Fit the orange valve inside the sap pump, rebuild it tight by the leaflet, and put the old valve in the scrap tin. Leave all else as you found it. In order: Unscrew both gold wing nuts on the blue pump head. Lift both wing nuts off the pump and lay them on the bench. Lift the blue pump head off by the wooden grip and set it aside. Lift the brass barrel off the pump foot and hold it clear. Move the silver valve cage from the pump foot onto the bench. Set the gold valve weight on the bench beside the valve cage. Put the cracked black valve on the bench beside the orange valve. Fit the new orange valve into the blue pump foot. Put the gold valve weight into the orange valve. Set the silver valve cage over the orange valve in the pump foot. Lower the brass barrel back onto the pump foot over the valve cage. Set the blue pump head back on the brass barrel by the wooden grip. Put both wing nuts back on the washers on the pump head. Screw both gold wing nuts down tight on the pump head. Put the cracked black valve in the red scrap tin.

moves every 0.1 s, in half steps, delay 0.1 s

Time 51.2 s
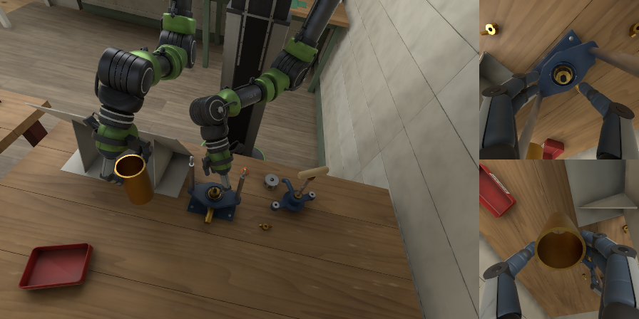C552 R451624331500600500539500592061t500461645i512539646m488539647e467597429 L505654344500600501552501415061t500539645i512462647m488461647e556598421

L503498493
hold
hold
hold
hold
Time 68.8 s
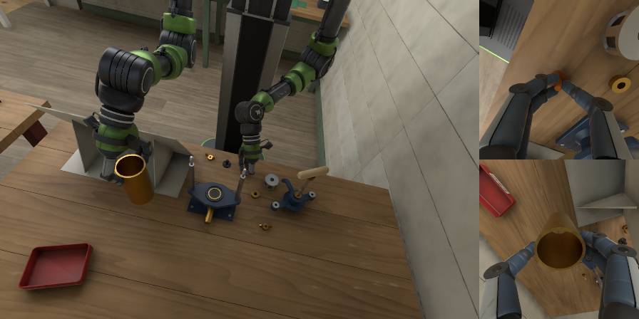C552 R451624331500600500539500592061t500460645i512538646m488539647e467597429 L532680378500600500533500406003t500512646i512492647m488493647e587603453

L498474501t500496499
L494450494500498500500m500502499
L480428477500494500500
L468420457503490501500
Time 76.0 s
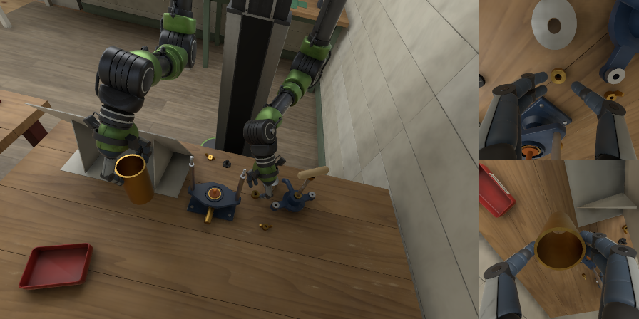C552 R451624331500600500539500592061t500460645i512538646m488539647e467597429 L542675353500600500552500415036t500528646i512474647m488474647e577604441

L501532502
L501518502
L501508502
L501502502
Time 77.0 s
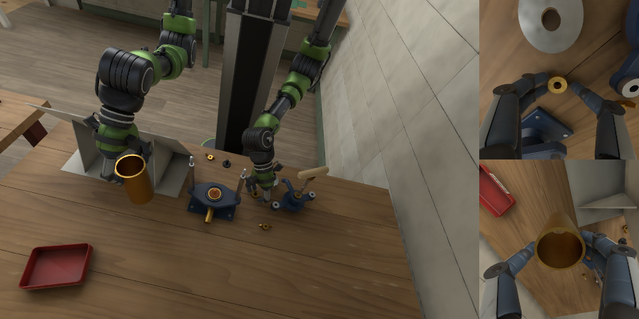C552 R451624331500600500539500592061t500460645i512538646m488539647e467597429 L542682353500600500552500415032t500526646i512476647m488476647e576604440

Lt500495500i500506500m500505500
Lt500495500i500506500m500505500
Lt500495500i500506500m500505500
Lt500499499i500502499m500501499
Lt500495498i500504498m500503499
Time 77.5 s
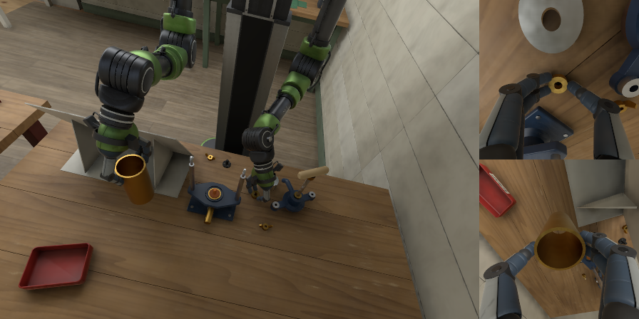C552 R451624331500600500539500592061t500460645i512538646m488539647e467597429 L542682353500600500552500415023t500521646i512481647m488481647e576604440

Lt500492497i500506497m500505498
Lt500490497i500507498m500506498
L498486504t500491497i500507498
L492462505i500508498m500506498
L470450517
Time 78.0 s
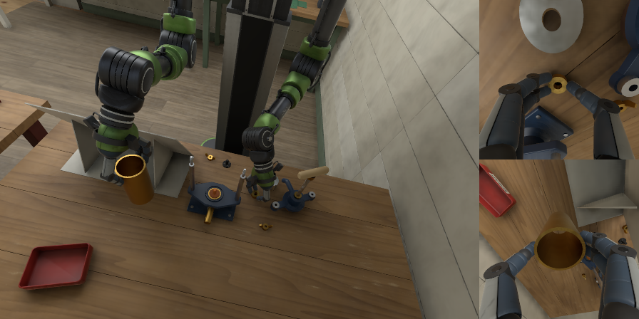C552 R451624331500600500539500592061t500460645i512538646m488539647e467597429 L542680353500600500552500415021t500520645i512481647m488481646e576604440

L438452530
L410462541
L394466542
L390458532
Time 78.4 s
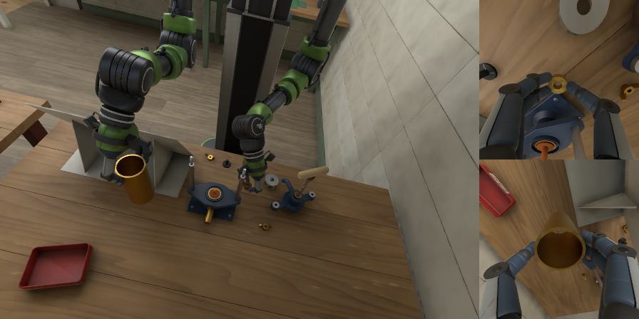C552 R451624331500600500539500592061t500460645i512538646m488539647e467597429 L532673358500600500552499415021t500519645i512481647m488481646e576604440

L397444516
L404430495
L414420477
L429428460
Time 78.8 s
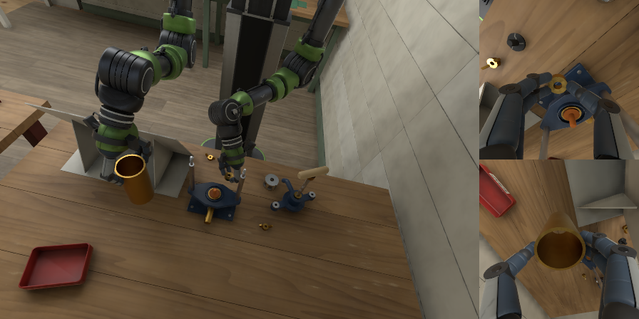C552 R451624331500600500539500592061t500460645i512538646m488539647e467597429 L514664359500600499552499415021t500519645i512481647m488481646e569603435

L450444440
L469466430
L486482426
L496496441
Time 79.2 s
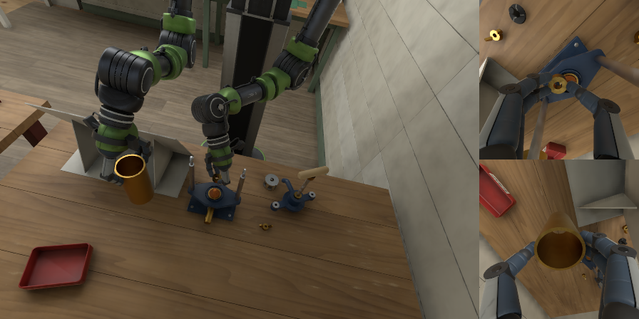C552 R451624331500600500539500592061t500460645i512538646m488539647e467597429 L505656349500600500552500415021t500519645i512481647m488481646e559600426

L500504467
L501508487
L502506499
L501502502
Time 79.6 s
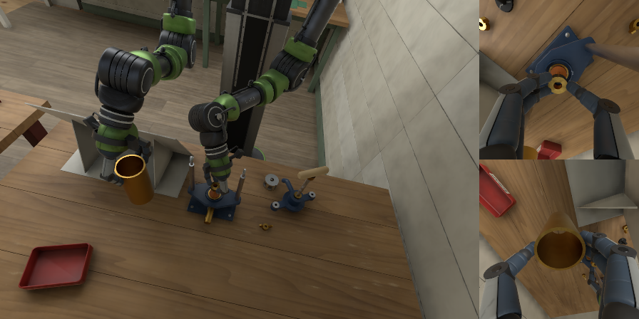C552 R451624331500600500539500592061t500460645i512538646m488539647e467597429 L505656343500600500552500415021t500519645i512481647m488481646e555598420

hold
L501500502
hold
hold
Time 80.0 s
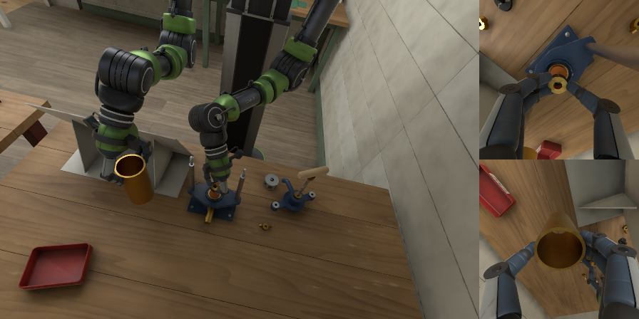C552 R451624331500600500539500592061t500460645i512538646m488539647e467597429 L505657343500600500552500415021t500519645i512481647m488481646e555598420

hold
L504510502503500501500
L504522502506500501500
L503532501
L503534501
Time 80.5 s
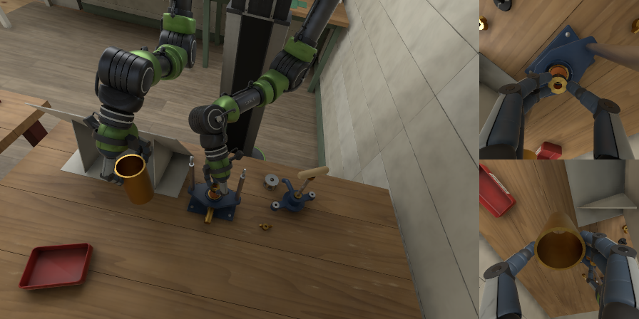C552 R451624331500600500539500592061t500460645i512538646m488539647e467597429 L505659343500600501552501415021t500519645i512481647m488481646e555598420

L501530502
L502522503500500500500
L502514503
hold
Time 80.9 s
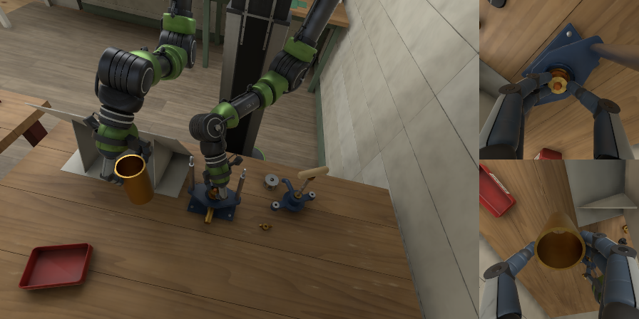C552 R451624331500600500539500592061t500460645i512538646m488539647e467597429 L505664343500600503552502415021t500519645i512481647m488481646e555597419

hold
L501500502
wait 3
Lt500496499i500505499m500503499
L503498501t500499500i500501500m500500501
Lt500502500i500498500m500498500
L502492503t500503500i500497500m500497500
L501474513t500504500i500496500m500496500
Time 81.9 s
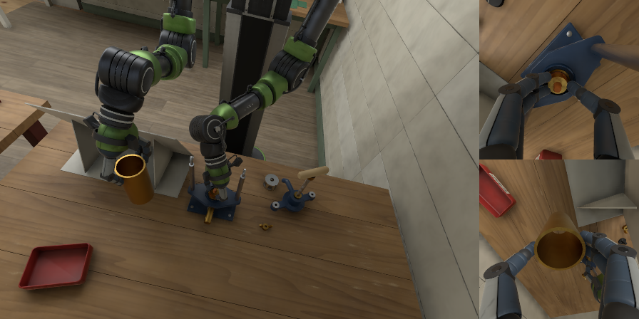C552 R451624331500600500539500592061t500460645i512538646m488539647e467597429 L505665343500600503552502415024t500521645i512479647m488480647e555597419

L504456528t500508500i500492500m500492500
L511456562t500515500i500485499m500485500
L523466592t500514500i500486499m500485500
L547472603500504500500t500510500
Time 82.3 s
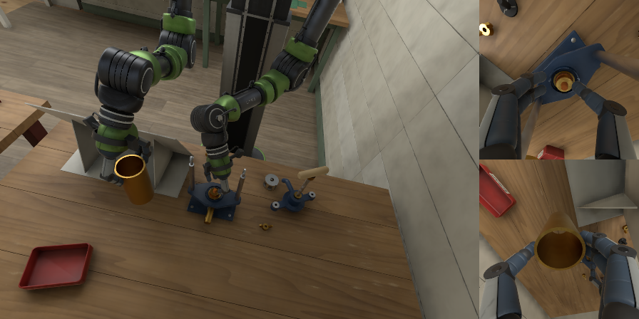C552 R451624331500600500539500592061t500460645i512538646m488539647e467597429 L506659349500600502552502415045t500532645i512469647m488470647e557599422

L573470596500506500500t500505500
L594470580500508500500
L607474567500510500500
L617488549499510498500
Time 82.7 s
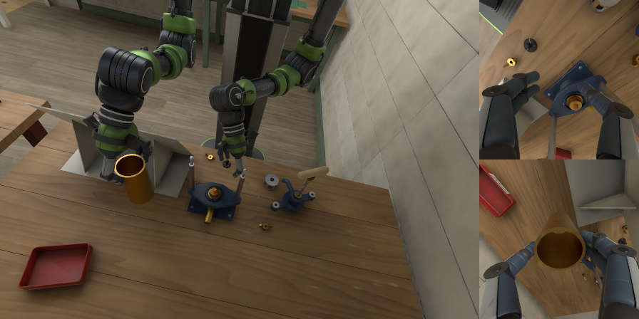C552 R451624332500600500539500592061t500460645i512538646m488539647e467597429 L517654364500600502549502413059t500539645i512462646m488462647e570603436

L621506529499510498500
L620526509497508499500
L614538496497508499500
L604544488497508499500
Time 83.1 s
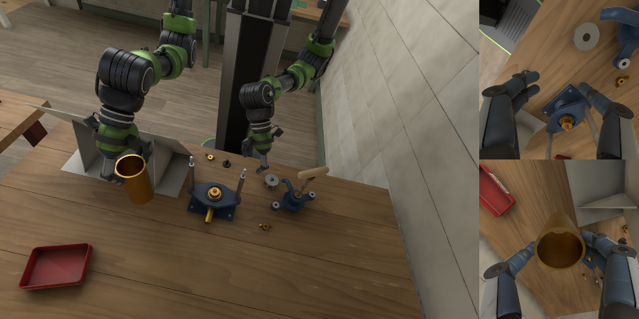C552 R451624331500600500539500592061t500460645i512538646m488539647e467597429 L538656368500600501544501410060t500539645i512462646m488462647e583604450

L594542487
L578536488497506499500
L564528492
L542518495
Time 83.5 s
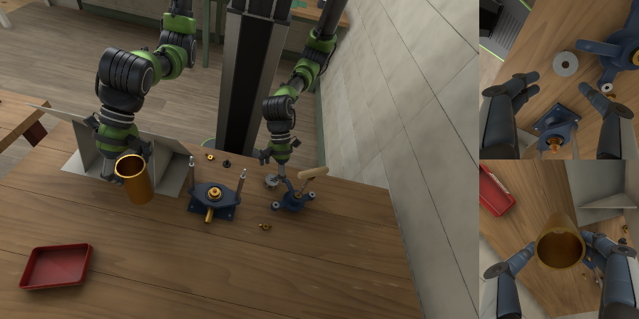C552 R451624331500600500539500592061t500460645i512538646m488539647e467597429 L554663366500600500540500409060t500539645i512462646m488462647e586603459

L523510499
hold
L504500502500502500500
hold
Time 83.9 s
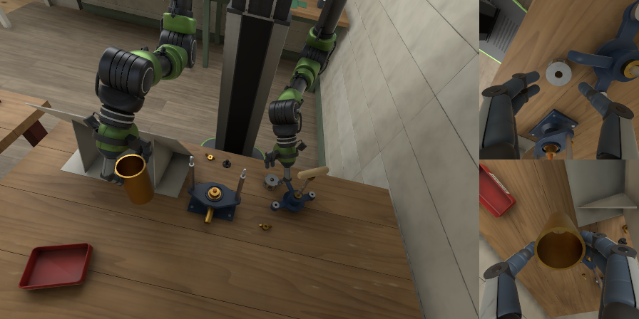C552 R451624331500600500539500592061t500460645i512538646m488539647e467597429 L557665366500600500540500408060t500539645i512462646m488462647e586603460

hold
hold
L501518502
L501536502
L501548502
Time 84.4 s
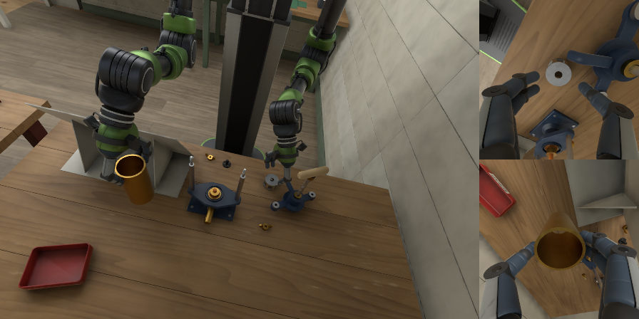C552 R451624331500600500539500592061t500460645i512538646m488539647e467597429 L557666365500600500539500408060t500539645i512462646m488462647e586603460

L500546500
L500540500
L501532502
L501520502
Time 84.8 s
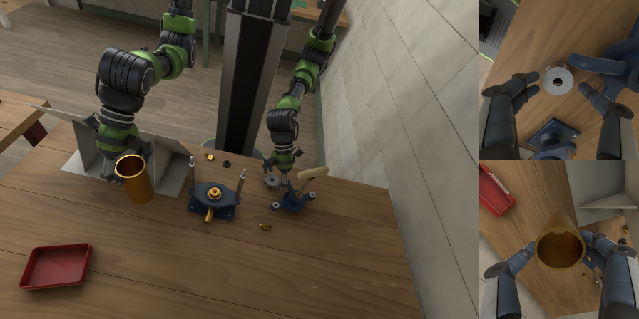C552 R451624331500600500539500592061t500460645i512538646m488539647e467597429 L557673365500600500539500408060t500539645i512462646m488462647e586603459

hold
hold
hold
Lt500496500i500504500m500504500
Lt500495500i500505500m500505500
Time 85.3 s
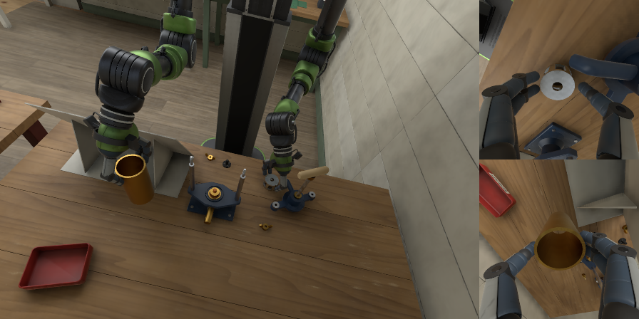C552 R451624331500600500539500592061t500460645i512538646m488539647e467597429 L557676365500600500539500408060t500539645i512462646m488462647e585603459

Lt500495500m500505500
Lt500495500i500505500m500505500
Lt500495500i500505500m500505500
Lt500495500i500505500m500505500
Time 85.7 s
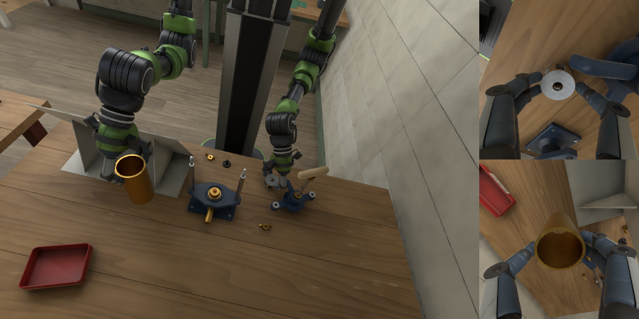C552 R451624331500600500539500592061t500460645i512538646m488539647e467597429 L557676365500600500539500408049t500533645i512467647m488467647e585603459

Lt500499500i500501500m500501500
Lt500495499i500503499m500504499
Lt500491498i500506499m500507498
Lt500487497i500509498m500510498
L499494503
L492474503t500488497i500510498m500511498
L479452504
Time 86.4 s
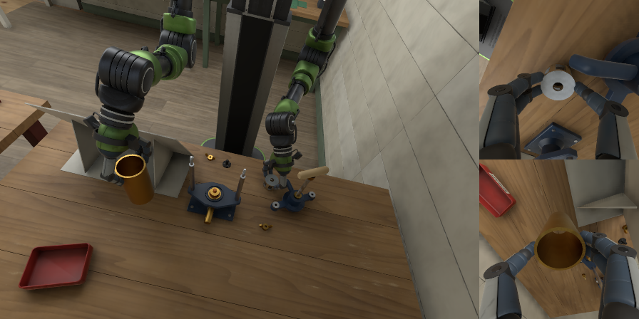C552 R451624331500600500539500592061t500460645i512538646m488539647e467597429 L557676365500600500539500408044t500530645i512469646m488469647e585603459

L447446506
L411454509
L385466509
L373472510
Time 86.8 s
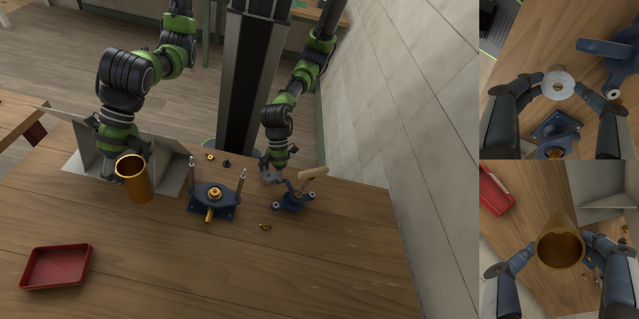C552 R451624331500600500539500592061t500460645i512538646m488539647e467597429 L550668366500600500539500408044t500530645i512470646m488469647e586603456

L374468500
L375460490
L383450477
L390440466
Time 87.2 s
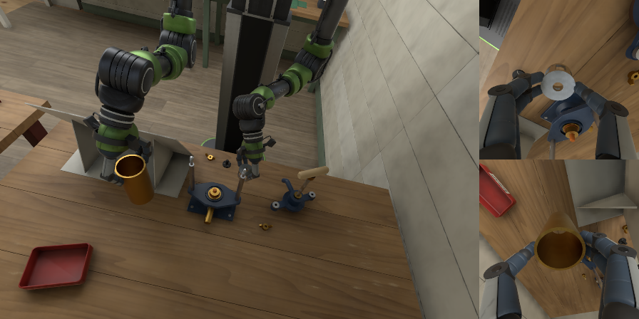C552 R451624331500600500539500592061t500460645i512538646m488539647e467597429 L526662365500600500539500408044t500530645i512470646m488469647e577604443

L400436452
L409440439
L434456426
L459474417
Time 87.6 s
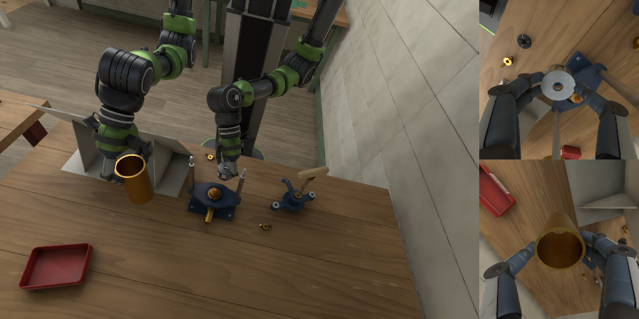C552 R451624331500600500539500592061t500460645i512538646m488539647e467597429 L510654358500600500540500408044t500530645i512470646m488469647e567603433

L483498425
L494518442
L500532467
L502538485
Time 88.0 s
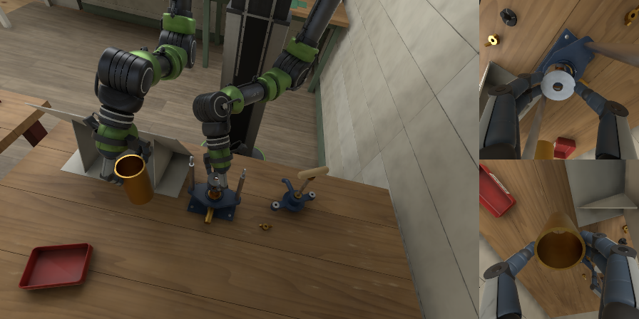C552 R451624331500600500539500592061t500460645i512538646m488539647e467597429 L505652345500600501540501408044t500530645i512470646m488469647e558599423

L502528496
L503516501
L502506503
L502502503
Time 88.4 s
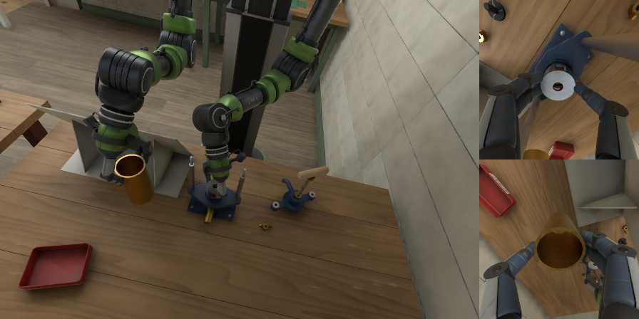C552 R451624331500600500539500592061t500460645i512538646m488539647e467597429 L505658343500600500539500408044t500530645i512470646m488469647e557599422

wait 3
L502498503
L502500503502500499500
hold
L504502502
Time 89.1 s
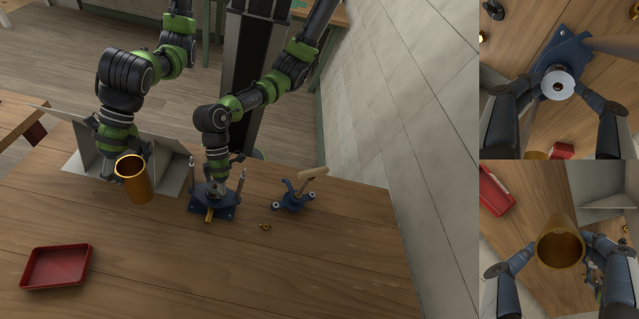C552 R451624331500600500539500592061t500460645i512538646m488539647e467597429 L505658343500600500539500408044t500530645i512470646m488469647e557599422

L504508502
L502516503
L501514502
L501510502
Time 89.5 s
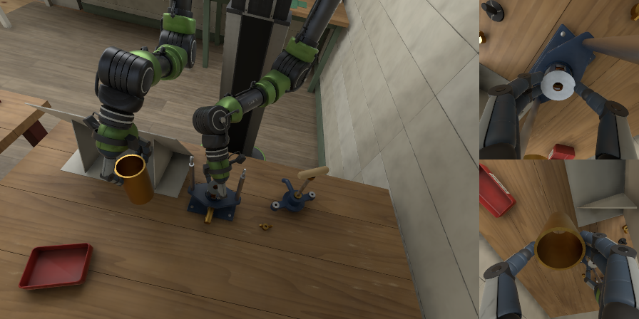C552 R451624331500600500539500592061t500460645i512538646m488539647e467597429 L505660343500600501539501408044t500530645i512470646m488469647e557599422

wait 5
Lt500494499i500505499m500506499
Lt500501500i500501500m500501500
L502498503t500502500i500498500m500498500
L502494503t500503500i500497500m500497500
L503474508t500503500i500496500m500496500
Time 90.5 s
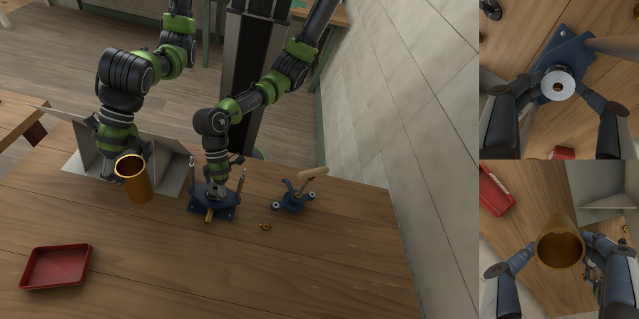C552 R451624331500600500539500592061t500460645i512538646m488539647e467597429 L505661343500600501539501408046t500532645i512469646m488468647e557598422

R507494503 L503454519t500507500i500493500m500494500
R529494498500498500500 L506452551i500495500
R557496492500494500500 L514460581
R582498488500492500500 L538462597496500498500
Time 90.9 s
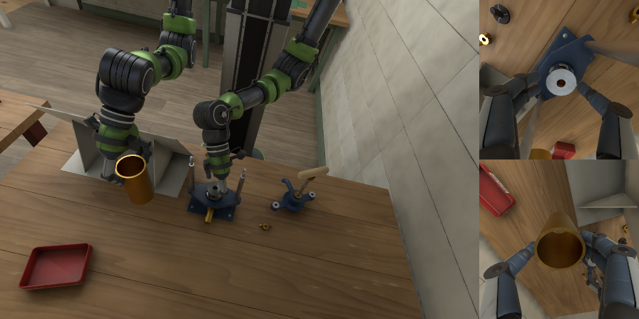C552 R452624331500600500538500592061t500460645i512538646m488539647e467597429 L505655346500600501540501408058t500538645i512463646m488463647e559599424

R596498486498492501500 L565452594493500497500
R605498485498492501500 L589440583491502496500
R608498488500492500500 L600432571491502496500
R611496491500492500500 L607430560490502495500
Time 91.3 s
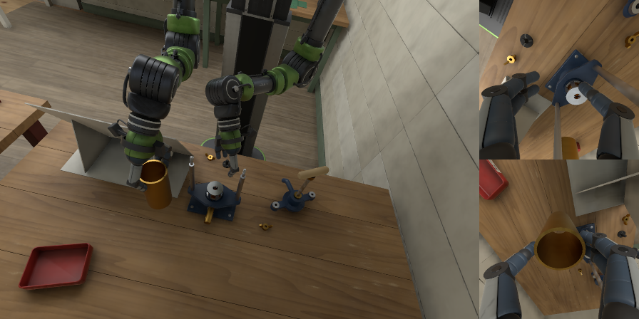C552 R467625329500600500534500594061t500460645i512538646m488539647e472596427 L514648361501600497539497408060t500539645i512462646m488462647e570603437

R609496497500492500500 L611430548490502495500
R608496505499490498500 L615436524488502493500
R602494515499490498500 L619442497487504494500
R588496534500492500500 L619450467487504494500
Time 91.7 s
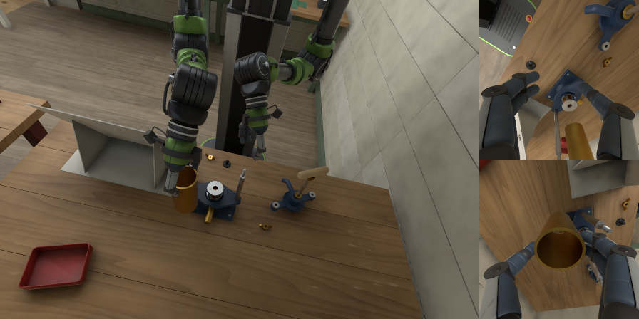C552 R486625327500600500529500596061t500460645i512538646m488539647e477595426 L532636369503600491538490408060t500539645i512462646m488462647e584604449

R573494551500492500500 L616456447487502494500
R556496562502492499500 L611462436490502495500
R543494563 L609464433488502493500
R532496558502494499500 L602466437490502495500
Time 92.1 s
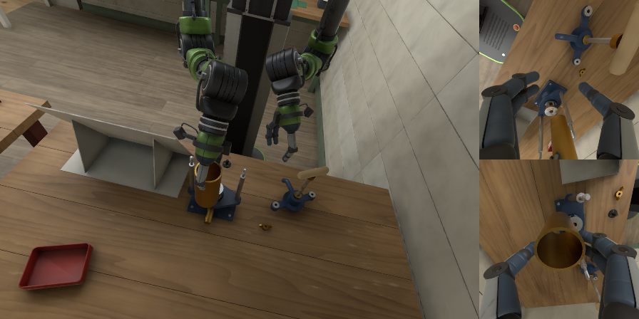C552 R500625336500600500524500597061t500460645i512538646m488539647e481597432 L555628360506598483535482408060t500539645i512462646m488462647e586603457

R522498550 L593470441488502496500
R513502532 L579474449490502495500
R506506517 L564478459491500496500
L542484473493500497500
